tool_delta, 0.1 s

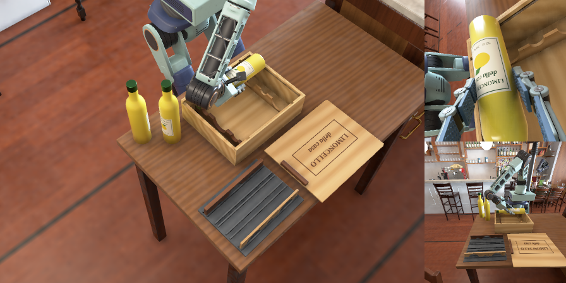R 72 1178 969, 33 64 70, 61 42 -67, 55. Base. Camera 1287, 0 85 53, 100 -1 0

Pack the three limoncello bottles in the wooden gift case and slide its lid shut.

R480512518500500500490 B500500500
